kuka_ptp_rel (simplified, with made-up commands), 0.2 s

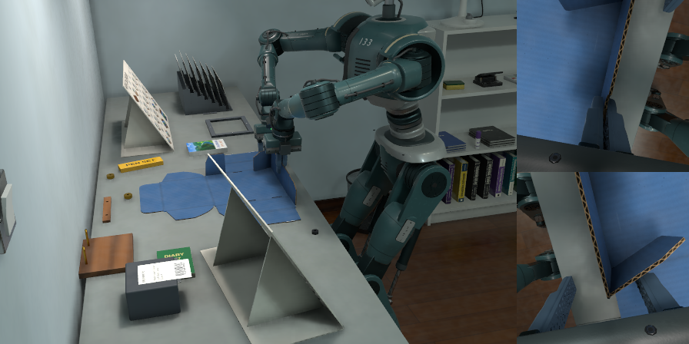R joints 84 41 -114 115 76 -57 -13, 366 -117 33, 0 19 -98, 100 0 0, 68. L joints 86 22 -111 109 76 -60 1, 373 14 51, 4 -17 -99, -100 -1 -3, 3. Torso joints 416. Base. Camera 750 1673 786, -17 -90 -40, -98 20 -4

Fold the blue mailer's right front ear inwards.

R: PTP_REL {A1 -0.11, A2 -2.54, A3 0.15, A4 -0.64, A5 -0.63, A6 0.11, A7 2.33}
R: GRIP(51.6)
L: GRIP(0.3)
